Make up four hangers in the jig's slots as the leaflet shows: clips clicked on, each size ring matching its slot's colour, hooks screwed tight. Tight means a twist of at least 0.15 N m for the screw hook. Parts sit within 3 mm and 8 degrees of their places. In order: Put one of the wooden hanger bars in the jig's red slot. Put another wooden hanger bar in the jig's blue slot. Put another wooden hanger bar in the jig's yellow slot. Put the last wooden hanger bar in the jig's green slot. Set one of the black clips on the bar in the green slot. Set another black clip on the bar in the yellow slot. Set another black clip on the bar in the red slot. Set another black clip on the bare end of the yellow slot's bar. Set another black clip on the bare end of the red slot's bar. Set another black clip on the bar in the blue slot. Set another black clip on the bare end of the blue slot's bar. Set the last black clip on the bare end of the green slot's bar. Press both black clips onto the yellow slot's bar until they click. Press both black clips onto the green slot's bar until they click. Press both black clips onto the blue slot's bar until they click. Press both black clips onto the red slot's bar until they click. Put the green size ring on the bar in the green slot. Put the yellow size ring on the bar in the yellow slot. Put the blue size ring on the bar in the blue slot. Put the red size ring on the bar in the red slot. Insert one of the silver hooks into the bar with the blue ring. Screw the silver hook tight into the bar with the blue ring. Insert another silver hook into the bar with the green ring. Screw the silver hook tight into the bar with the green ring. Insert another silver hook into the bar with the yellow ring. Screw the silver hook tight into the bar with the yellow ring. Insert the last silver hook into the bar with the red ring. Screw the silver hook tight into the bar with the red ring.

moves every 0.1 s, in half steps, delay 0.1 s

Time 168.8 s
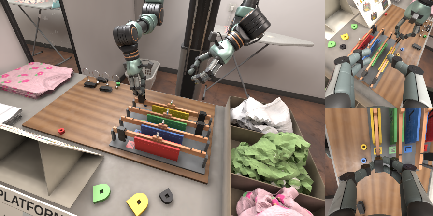C540 R483610405524597490470497405013t500485645i512515647m488514646e491549488 L532573384431571484478500598036t500527645i512474646m488474646e595553466

R500538502
R500534502
R502522502
R502512502
R500506502
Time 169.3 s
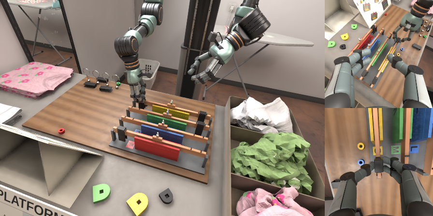C540 R483619405524597490470497405013t500485645i512515647m488514646e490548487 L532573384431571484478500598036t500527645i512474646m488474646e595553466

R500502502
hold
hold
Rt500511495i500490496m500490496 L500500502504498502500t500499500i500501500m500501500
Rt500499500i500499500m500499500 L498502500512494501500t500494499i500505499m500504499
Rt500499500i500501500m500502500 L496504500518490501500t500498500i500502500m500501500
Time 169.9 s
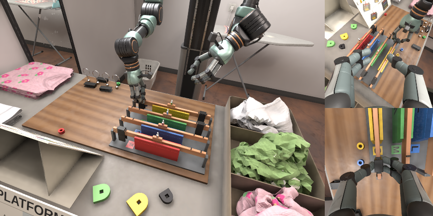C540 R483620405524597490470497405014t500484645i512515647m488514646e490548487 L532574384431571485477497597035t500527645i512474646m488475646e596553466

R500496502t500498500i500503500m500503500 L494508498524486502500t500493498i500505499m500505499
R500490502t500498500i500504500m500504500 L492510499532482503500t500501501i500499501m500500501
R500480502t500497500i500504500m500504500 L492510499538480503500t500502501
R502468502i500504500 L492510499544476500500i500498501
R502458506500496500500t500497500i500504500m500504500 L492510499548472500500
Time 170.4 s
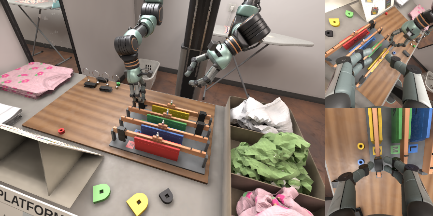C540 R483617405523597489470497405023t500480645i512519647m488519647e490548487 L530577383431572496462469587031t500524645i512476647m488477647e595551461

R497454514498486502500t500491500i500509499m500509500 L492508499550470498500
R492456525496474506500 L494506500550472496500
R487474541493456513500i500506500 L494504500548472496500
R485498557491438515500 L496502500544474496500
R482516574491422517500 L496500502540478495500
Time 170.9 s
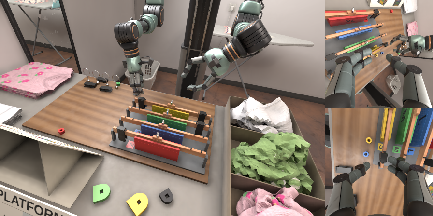C540 R480608413519598491503491400041t500471645i512528647m488528647e492552495 L528579383432572513441435548032t500525646i512476647m488476647e593546451

R481526582491414519500 L496500502534482495500
R479528582494410521500 L498498502526484496500
R479528584498408520500 L500498502520488496500
R483526584499410518500 L500498502514492497500
R486524575501418514500 L500498502510494497500
